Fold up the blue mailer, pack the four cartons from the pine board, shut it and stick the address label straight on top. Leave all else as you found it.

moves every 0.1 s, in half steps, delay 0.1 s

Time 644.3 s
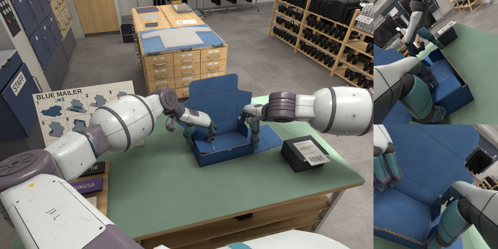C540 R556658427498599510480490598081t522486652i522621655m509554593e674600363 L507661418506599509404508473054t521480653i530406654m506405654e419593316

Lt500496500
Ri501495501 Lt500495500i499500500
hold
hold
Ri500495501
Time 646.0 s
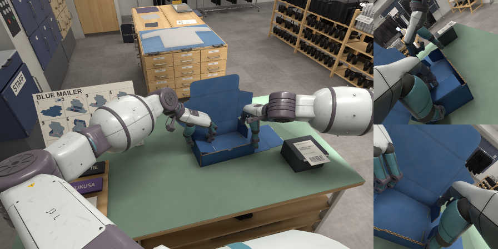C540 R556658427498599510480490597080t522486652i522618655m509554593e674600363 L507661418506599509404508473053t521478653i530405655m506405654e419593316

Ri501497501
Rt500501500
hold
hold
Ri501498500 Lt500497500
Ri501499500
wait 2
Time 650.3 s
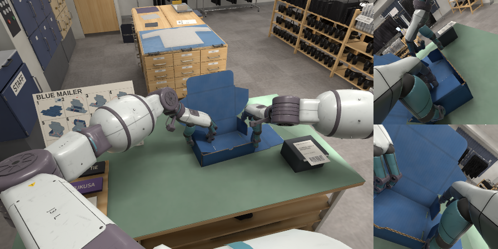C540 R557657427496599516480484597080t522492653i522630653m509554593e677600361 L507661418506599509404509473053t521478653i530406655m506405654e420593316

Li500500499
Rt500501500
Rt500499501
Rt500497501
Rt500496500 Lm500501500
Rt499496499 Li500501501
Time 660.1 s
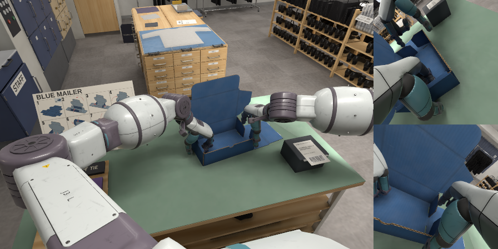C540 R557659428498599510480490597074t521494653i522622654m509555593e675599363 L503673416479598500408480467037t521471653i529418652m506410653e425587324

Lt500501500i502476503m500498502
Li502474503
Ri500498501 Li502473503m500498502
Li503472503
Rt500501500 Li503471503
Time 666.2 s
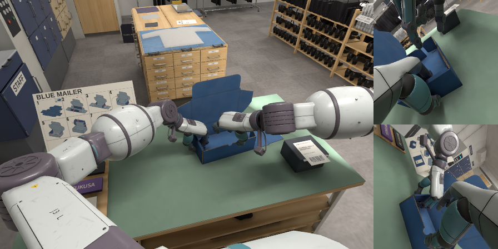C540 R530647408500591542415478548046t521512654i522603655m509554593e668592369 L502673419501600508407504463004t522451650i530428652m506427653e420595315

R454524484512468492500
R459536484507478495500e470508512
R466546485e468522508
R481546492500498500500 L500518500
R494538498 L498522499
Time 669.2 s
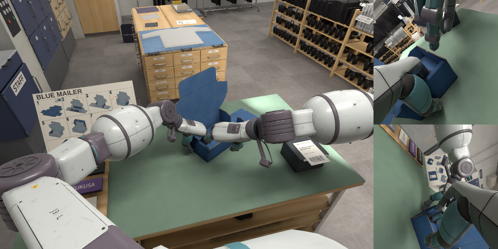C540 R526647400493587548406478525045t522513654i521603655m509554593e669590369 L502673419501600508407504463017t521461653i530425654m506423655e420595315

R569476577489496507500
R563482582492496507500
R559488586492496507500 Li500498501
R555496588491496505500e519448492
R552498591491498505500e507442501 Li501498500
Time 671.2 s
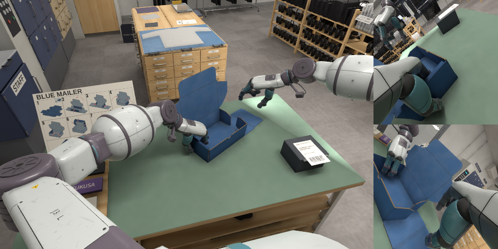C540 R565647466474593527408468523045t522513654i521603655m509554593e677583366 L502673419501600508407504463018t521461653i529423655m506423655e420595315

R497502503
hold
hold
hold
Rt504502500i500504500m500500501
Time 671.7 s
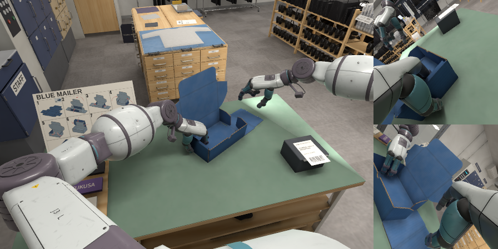C540 R564647466474593527408468523045t522513654i521603655m509554593e677584366 L502673419501600508407504463018t521461653i530423655m506423655e420595315

Rt534519499i502519498m499502517
Rt562548485i506546487m497531552
Rt563574464i509560474m496593556
Rt530587446i512549472m499629514
Rt487574450i511528478m501604480
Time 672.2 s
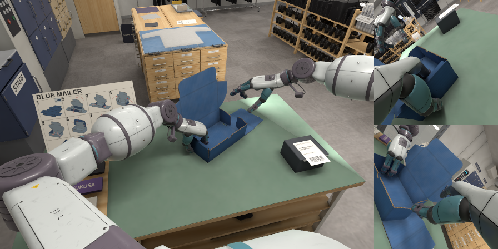C540 R564647466474593527408468523045t591569632i528657638m505612656e677584366 L502673419501600508407504463018t521461653i530423655m506423655e420595315

Rt478544469i507511489
Rt490513491i502500501m500506495
Rt499493505i494478520m499473518
Rt494475516i488438535m499415524
Rt479459515i490404529m501381483
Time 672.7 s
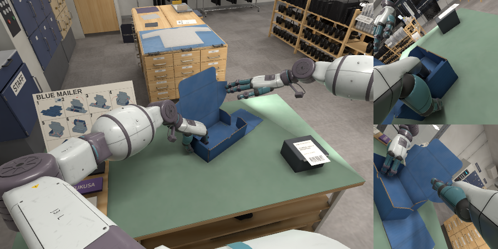C540 R564647466474593527408468523024t577621598i533662635m506669642e677584366 L502673419501600508407504463018t521461653i530423655m506423655e420595315

Rt464447504i496411511m503402448
Rt464453493i500445498m502453446
Rt474468492i501480496m501490474
Rt488488494i500494498m501497491
Rt491497493i500498499m500499494
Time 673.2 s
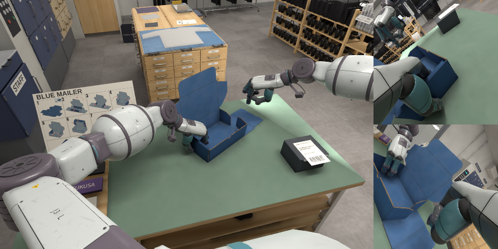C540 R564647466474593527408468523000t535556605i525564655m508555598e677584366 L502673419501600508407504463018t521461653i530423655m506423655e420595315

R497514500t497499497 Li500499500
R490542502i500498499 Li499500500
R486566501i501496499 Li500501500
R485574503
R485572506 Li501500500
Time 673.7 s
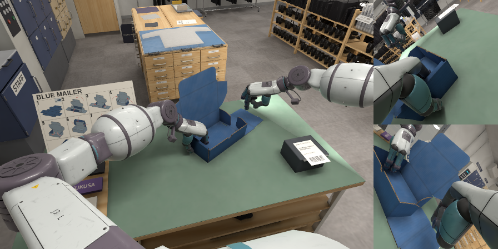C540 R562657466474593527408468523000t530555600i526559653m508554593e675588366 L502673419501600508407504463018t521461653i529423655m506423655e420595315

R485574503i500499500e472540503
R486566501i499500500
R492546501i499501500
R498534499
R501528498
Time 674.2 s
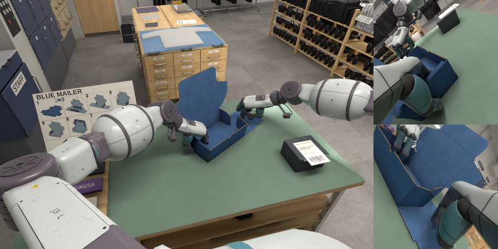C540 R559673467474593527408468523000t530554600i526560654m508554593e668599367 L502673419501600508407504463018t521461653i530423654m506423655e420595315

R500524500 L499502502
Ri500501501 L494500508
L489498517
L488494521i499502500
R502520501 L491494518
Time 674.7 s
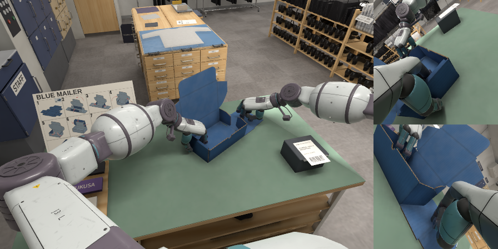C540 R559674467473592527408467523000t530554600i526560654m508554593e668601366 L501673421500600508407503463018t521461653i530422655m506423655e420595316

R502520501500500497500i500502501
Ri499503501 L498500506
Rt499500500i500501501 Li500503500m500502500
Ri500499500 Li500502500m500505500
Lm500506500
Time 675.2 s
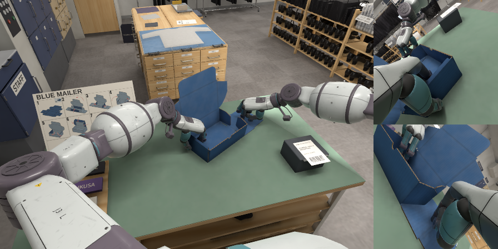C540 R559674467474592528408467523000t530555600i526560654m508554593e668601366 L500672422500600508407503463017t522461653i529423655m506425655e421595317

Lm500506500
Lm500506500
Lm500506500
Lt500496499i500505498m500501499
Lt501486496i500512496m500503497
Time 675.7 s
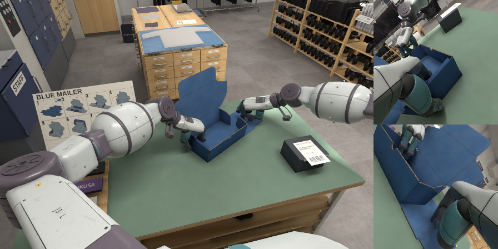C540 R559674467474592527408467523000t529554600i526560654m508554593e668601366 L500672422500600508407503463013t522461653i529423655m506432655e421595317

R501518498 Lt502478493i500516495m500505496
R513518484 L499502502498502499500t501482495i500512497
R526518465 L500502503498504499500t501484495i500510497
R532518448e550486476 L503502503501504498500t501482494i500512496m501503499
R534516442 L504502501501504498500t502479492i500513494m501504498
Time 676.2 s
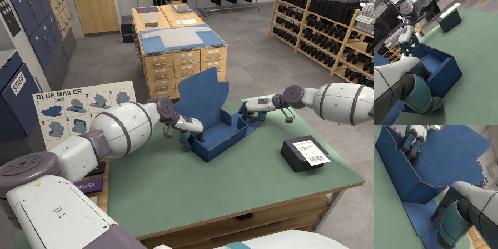C540 R562674463474592528408467523000t529554600i525563655m508554593e672601364 L499672422501600507407504465005t522457652i530429654m506435652e421595316

R529516441i501495499 L504504501500504500500t502476491i499514494m501505498
R527516442i501495498 L502504504500504500500t503475490i499514494m500506497
R525518440i501494498 L502504504501504498500
R523518439i501495498e539482475 L502504501500506497500
R521518440i501496499e536480478 Lm501508496
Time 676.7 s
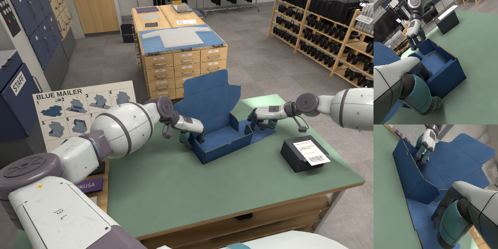C540 R570674449474592529409467523000t529555600i525564655m508554593e685596357 L500672423502600509405505468004t521456652i530431653m506434653e421596317

R517518441i501493498e532482480 L502506501500504500500
R511512458
R505506481i502489497
R503504497i502489496
R501506498i502489496
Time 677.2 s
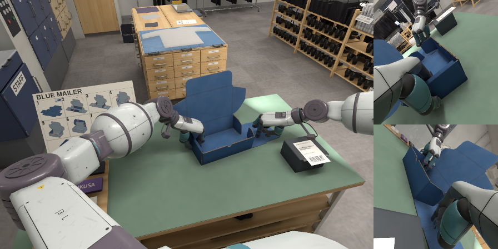C540 R572674439474592528408467523000t529555600i525562654m508554593e692592353 L500672422503600509405505470003t520456652i530431653m506433653e422597317

hold
Lt505476491i499512495m500510495
Ri501492497
Ri501493497e501510496
Ri501494498e503524490
Ri501495498e503534484
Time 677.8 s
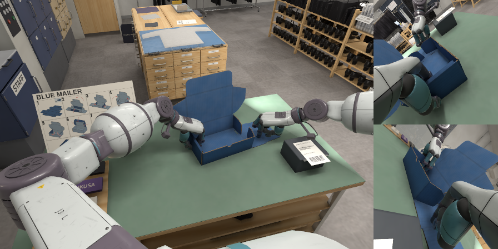C540 R572674439474593528408468523000t529553600i526557653m508554593e692592352 L500672422503600509405505471003t520456652i529431653m505433653e422597317

Re501538483
Re501538483
Ri501496498e501540483
Re498542483 Lt507476491i500511496m501511495
R500506500i500497499e497542482
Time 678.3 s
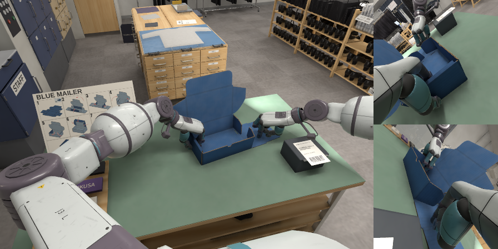C540 R573674439474593527408468523000t529553600i526558653m508554593e692601348 L500672422503600509405505471003t520456652i529431653m505433653e422597317

Re495542481
Re495540483
Ri500498499
Ri500498499
Ri500499499
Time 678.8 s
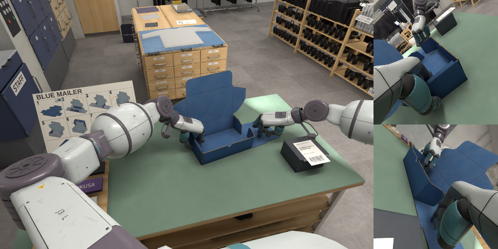C540 R573674439474593527408468523000t529553600i526558653m508554593e691611345 L500672422503600509405505471003t520456652i529431653m505433653e422597317

hold
hold
R498466499504508498500 L500512500
R493426497507514498500i499500500 L499518502m502512494
R485400493508516496500i500501501 L499518502e505502504
R474414487508516496500i500502501 Le503500503
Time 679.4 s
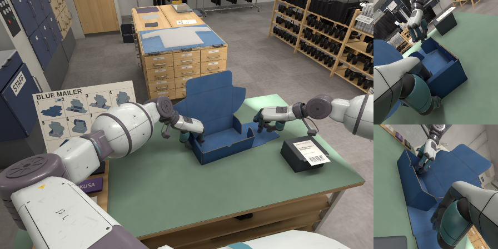C540 R572664439477592532410468528000t529553600i526558653m508554593e694606345 L500673423503600509405505471003t521456652i529431653m506433653e422597317

R449444477508518496500e490514502 L500518500
R430478466507516498500
R446494477506510499500
hold
hold
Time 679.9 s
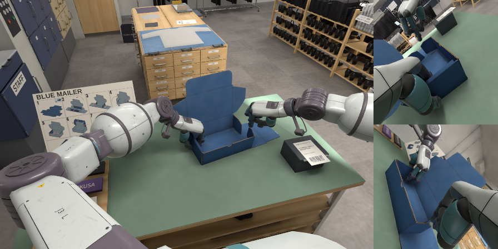C540 R560653433483590540413468537000t529554600i526560654m508554593e691609345 L500673423503600509405505471003t521456652i529431653m507433653e422596317

Li500510496m500512493
hold
hold
R503512503
R509522505 L500518500
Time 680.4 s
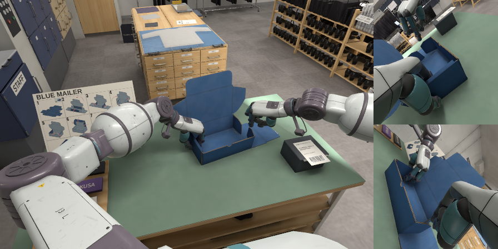C540 R560653433483590540413467537000t529554600i526560654m508554593e691609345 L500673423503600509405505471003t521456652i530431653m505433652e422596317

R508526506
R502524507
R494518508
R494518508
R495520509
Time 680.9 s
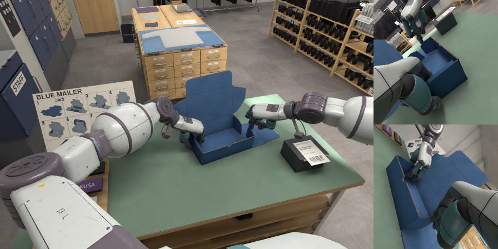C540 R561657434483590540413467536000t529554600i526560654m508554593e691611345 L500673423503600509405505471003t521456652i530431653m505433652e422596317

R497520510
Ri500499500 Lt508476491i499509497m501513493
R498516506
R497506503
R499496502
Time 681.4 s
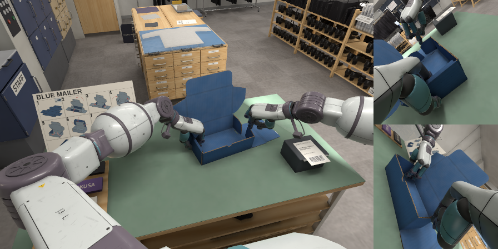C540 R561658435483590540413467536000t529554600i526560654m508554593e690611345 L500673423503600509405505471003t521456652i529431653m504434652e422596317

R498486506498496499500
R495478509498490499500 Lt504476491i500514494m502507498
R491476514498480499500
R489480520498472499500
R489486527497466497500
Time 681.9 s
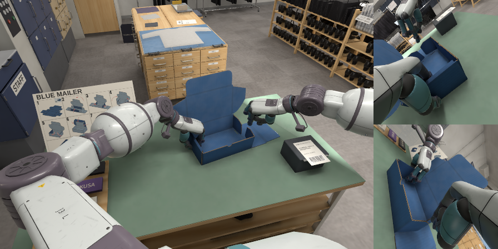C540 R559653436480590538409468527000t529554600i526560654m508554593e690606348 L500673423503600509405505471003t520456652i529431653m505433653e422596317

R486492530497464497500
R483496530497466500500
R483500530497466500500e455510530
R482500532497464497500
R482502532497464497500
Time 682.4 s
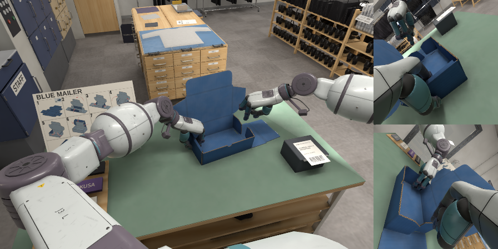C540 R556651443471591529405470498000t529554600i526560654m508554593e682603356 L500673423503600509405505470003t520456652i529431653m506433653e422596317

R483508530497466497500
R483512530498466499500
R486516527498466499500
R488522521497468497500
R493524512497480497500
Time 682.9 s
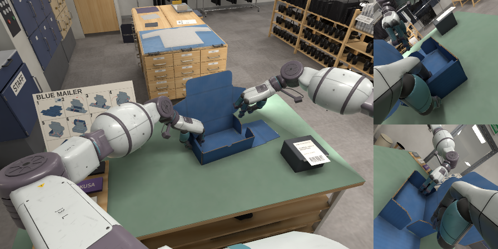C540 R551653449464592517410470469000t529554600i526560654m508554593e665607365 L500673423503600509405505470003t520456652i529431653m506433653e422596317

R496524505
R502524501e500500500
R502520501
R503518500
R501522496
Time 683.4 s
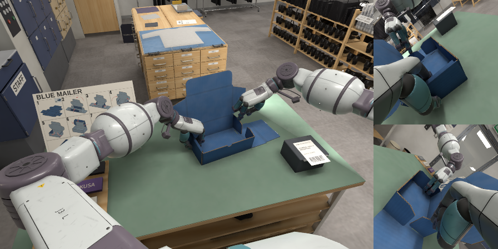C540 R551656449463592514412471464000t529554600i526560654m508554593e660608367 L500673423503600509405505470003t520456652i529431653m506433653e422596317

R503522497
R503522497
R501522498
hold
hold
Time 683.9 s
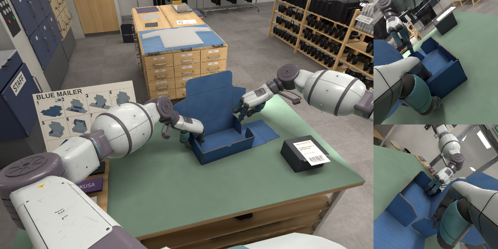C540 R551657448463592515412471464000t529554600i526560654m508554593e661609367 L500673423503600509405505470003t520456652i529431653m506433653e422596317

hold
R502526501
R503530500
R504532498
R503532500
R503530500
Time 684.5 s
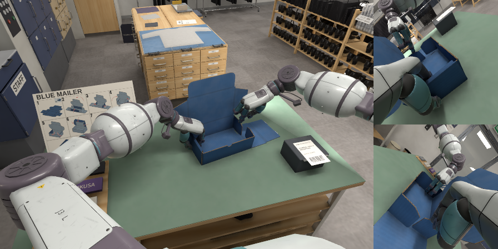C540 R552658447463592514412470464000t529554600i526559653m508554593e662609366 L500673423503600509405505470003t520456652i529431653m506433653e422596317

R503528500i499501500
hold
R500526503
R499526504
Ri499501500
hold
Ri499502500
R499522504
R500508503i499502501
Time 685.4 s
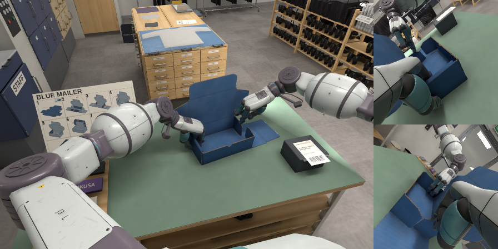C540 R552659446463592514412470464000t529554600i526560653m508554593e663610365 L500673423503600509405505470003t520456652i529431653m506433653e422596317

R497488497i499503501
R480464476i499501500
R462446451i500499500e525476497
R450462429e526482493
R446488418500500500500i500499500e522496489
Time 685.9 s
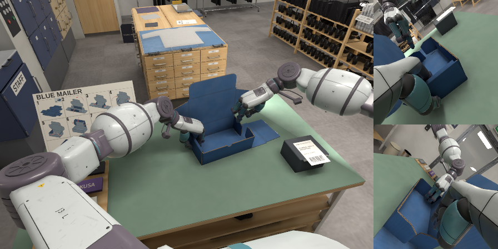C540 R547650439464592515411471464000t529554600i526561654m508554593e666607365 L500673423503600509405505470003t520456652i529431653m506433653e422596317

R440504413e513506490
R441506414e509506492
R440506413
R440504413
R438510414
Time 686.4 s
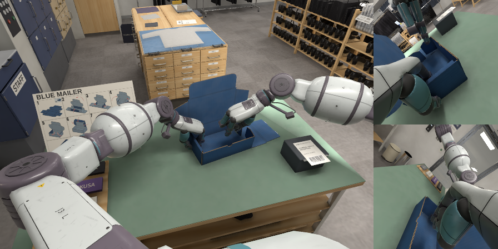C540 R531650415464592515411472464000t529554600i526560654m508554593e669607363 L500673423503600509405505470003t520456652i529431653m506433653e422596317

R438518421e485510506
R440544441e475520505
R445564466e465532502
R458554494
R475526518
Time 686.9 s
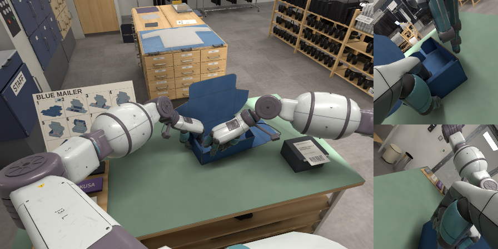C540 R515660399464592515411471464000t529554600i526560654m508554593e662613364 L500673423503600509405505470003t520456652i529431653m506433653e422596317

R485508524
R491502521
R496494505
R498482493
R490464500
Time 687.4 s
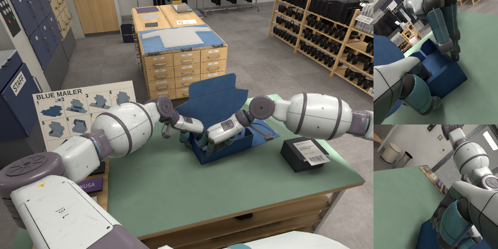C540 R513660402464592514411471464000t529554600i526560654m508554593e659613365 L500673423503600509405505470003t520456652i529431653m506433653e422596317

R477454515 L500518497
R468470533e466482524
R467496540
R479520529 L500520497
R491530514 L501522498
